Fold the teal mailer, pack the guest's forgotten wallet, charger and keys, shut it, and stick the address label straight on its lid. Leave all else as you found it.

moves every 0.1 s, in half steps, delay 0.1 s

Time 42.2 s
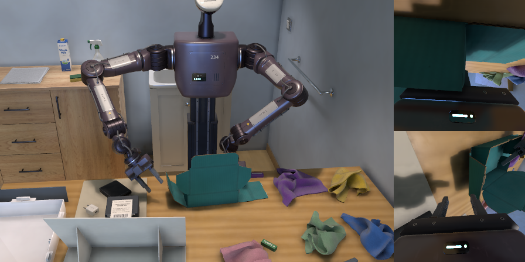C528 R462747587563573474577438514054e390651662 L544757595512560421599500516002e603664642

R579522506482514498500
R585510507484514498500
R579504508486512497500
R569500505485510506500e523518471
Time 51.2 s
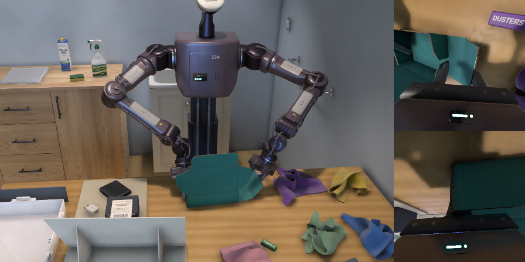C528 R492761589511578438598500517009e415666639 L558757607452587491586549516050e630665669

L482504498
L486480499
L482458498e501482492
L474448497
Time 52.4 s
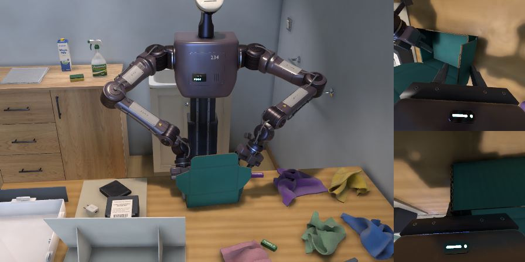C528 R492761589511578438598500517009e415666639 L545741604450585484584552515054e630662668

L602492515481488510500e543470598
L594504512481488506500
L571522507480486504500
L544540501482486502500
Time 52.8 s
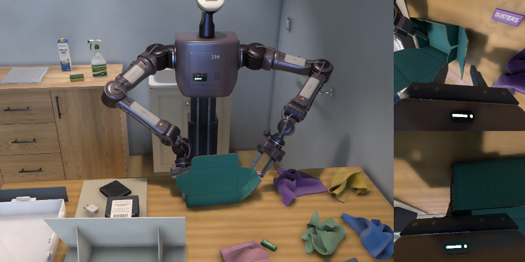C528 R492761589511578438598500517009e415666639 L567738608447578467579560514053e640655690

L507548493482486498500
L472546487482486498500
L442534482482486498500
L421524478483486496500
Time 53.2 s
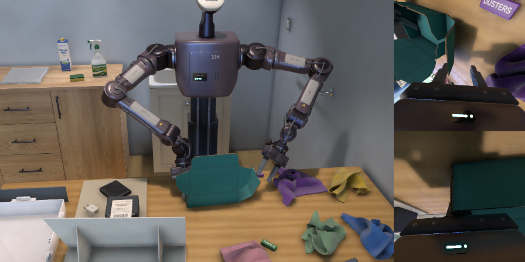C528 R492761589510578438599500517009e415666639 L571748606451572451577562514053e641657694

L413514477485486496500
L419506476485488496500e473546451
L434498481487490489500e473538453
L440492484488490483500
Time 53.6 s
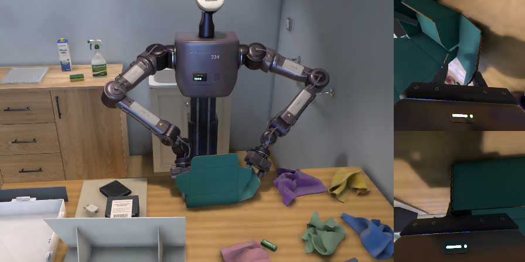C528 R491761589510578438599500517009e415666639 L554752601459567438578561515054e636667684

L434488487490494479500
L428494487493498475500
L426504488497502472500
L430516489499504474496
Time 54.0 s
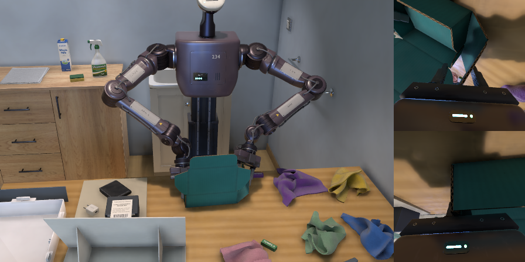C528 R490761590509578438599501515009e415666639 L548748599480570432588544519056e631673675

L447528492501506474500
L474544497504510465492
L496552500506512461500e454526469
L507558505508514461495e461516470
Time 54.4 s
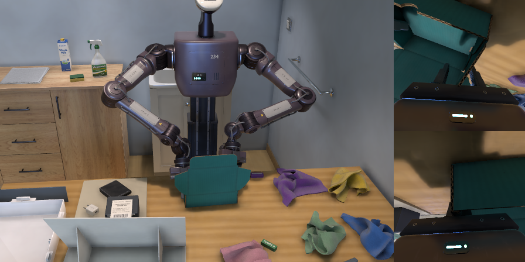C528 R490761590509578438599501515009e416666639 L538746597498575433594523523049e618684666

L511570505507512469500e473500471
R502502496500500500500 L504502496500500500500
L504474477492502501493
hold
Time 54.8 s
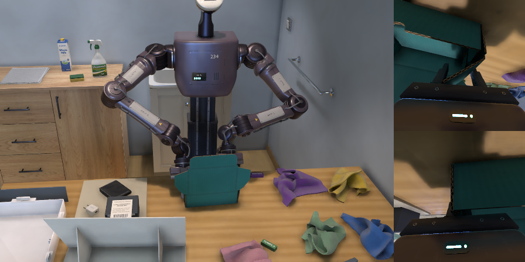C528 R490762590509579439599501515010e415667639 L539750599509579439596510526050e611693668

hold
hold
hold
hold
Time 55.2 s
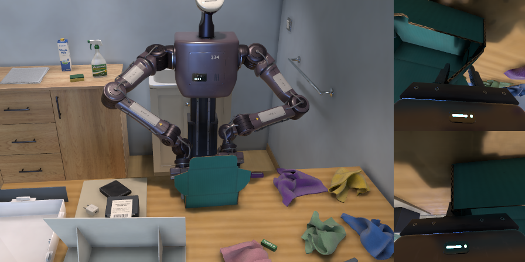C528 R490761589508579439599501514009e415667639 L538748596507577436596512525046e613690666

hold
R509504507494494499500 L505482508505512514507
R513504511492492497500 L516468516511520529500
R509510511494494497500 L541464522515518543500e581442562
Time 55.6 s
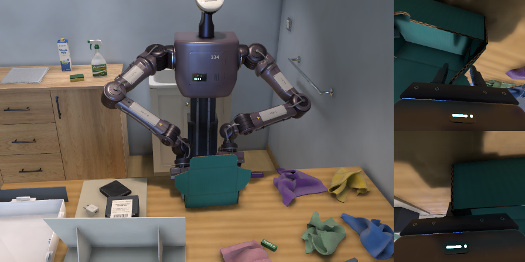C528 R491761589510578438599501516009e415666639 L539746597502577437596516521053e616688668

R505516510 L565466525517514550500e589420577
R503518510 L583468527521514550500
L592474529521516546500
L593484526516514535500
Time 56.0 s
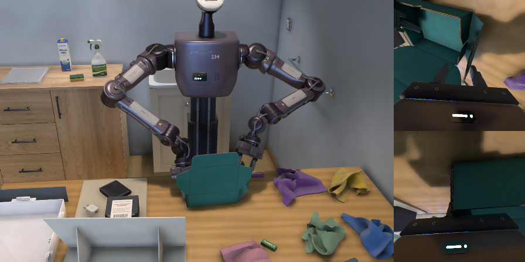C528 R492761589512577437598500519009e415665639 L552738602467579449588546514053e634672684

L585494525512512523500
L550498517507506513500
hold
hold
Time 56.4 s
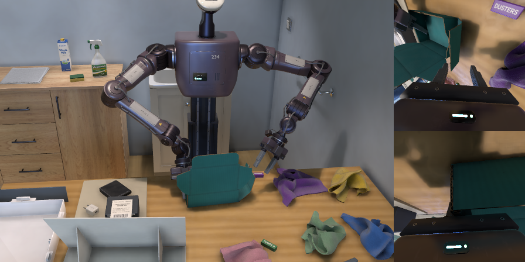C528 R492761589512577438598500519009e415665639 L569736607448575460578561513053e641660697

hold
hold
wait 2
L496500500
hold
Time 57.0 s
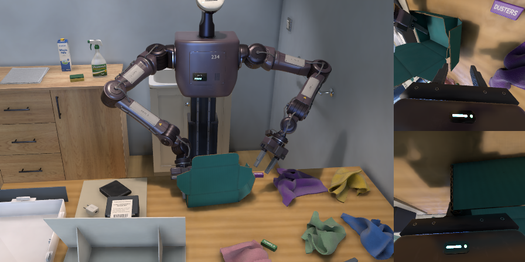C528 R492761589512578438598500519009e415665639 L569736607448575460578561513053e641660697

hold
hold
L509524507496496500500
L517550508492490501500
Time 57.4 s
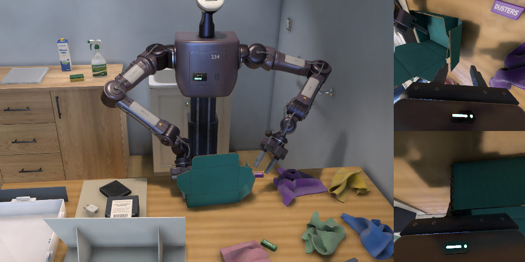C528 R492761589512578438598500519009e415665639 L569737607448575459578561513053e641660696

L506556503488488499500
L487550495486488497500
L456536485484488498500
L429522479484486498500
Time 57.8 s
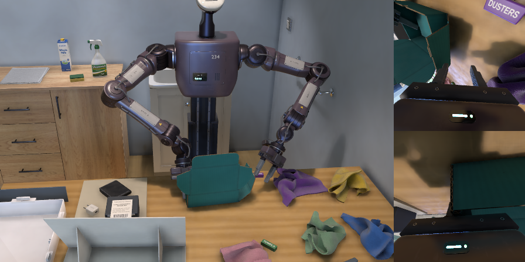C528 R492761589512578438598500519009e415665639 L568749606452571448577562514053e640663698

L421510478485486496500
L423504480485488496500e471558471
L434500483487490489500
L446496484490490479500
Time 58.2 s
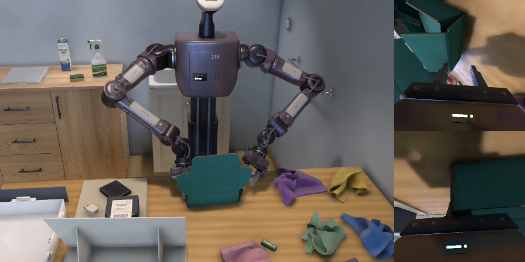C528 R492761589511578438598500518009e415665639 L552750601459565435577562514053e635676694

L452496487493490473500
L447496490495494468500
L451500491500498464500
L465504494506498461500
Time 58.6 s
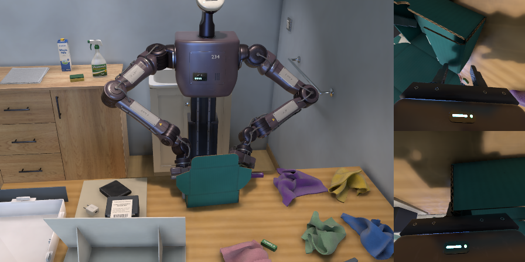C528 R492761589511578438598500518009e415666639 L542749599477568430588546516053e627686687

L479506496506500463500
L490508501506500463494
L496514502506500465500
L502520502507500467490
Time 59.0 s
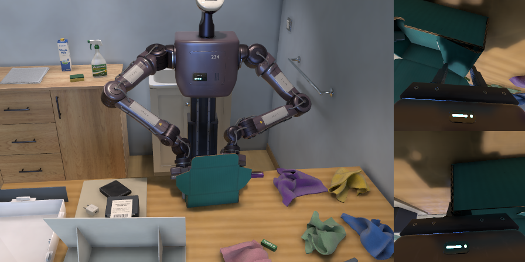C528 R492761589511578438598500518009e415666639 L538750598499574433597518518053e618693678

L506530501505500473500
L504534502504502483494e481500476
L502536502e490498483
L504530502502500500486
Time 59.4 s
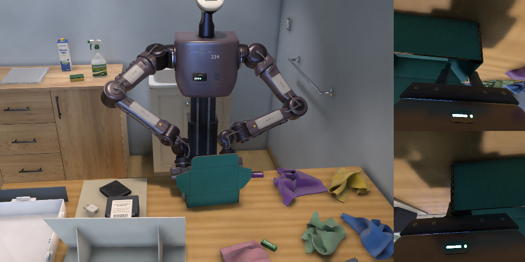C528 R492761589511578438598500518009e415666639 L539756598512576436598500519042e612694671

L508518503
L504508504500502502490
L510504503500500500490
L514504503500500500490
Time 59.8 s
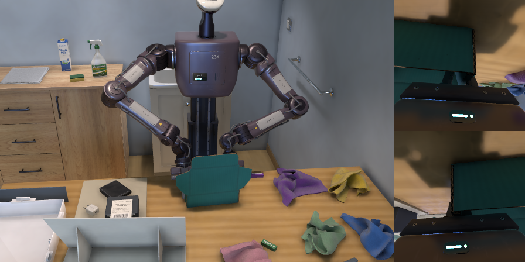C528 R492761589511578438598500518009e415666639 L541759598511576436598501518024e613693671

L512504503
hold
hold
L508506503502500496491
